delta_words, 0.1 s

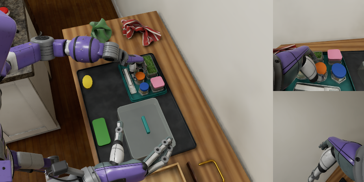R 35 519 208, 37 13 92, 93 -7 -37, 96, tips 15 -12 123, 21 106 124, 4 106 125, -13 107 122. L 55 977 702, 26 92 -28, -74 0 -67, 29, tips 15 -15 124, 15 -73 125, 6 -46 62, -10 -43 55. Base. Camera 1897, 3 85 53, 100 -4 0

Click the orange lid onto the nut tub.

R right 1 down 1 away 1 L left 1 down 11 tipaway 0 close 15t502477496i503521495m500500500r500500500
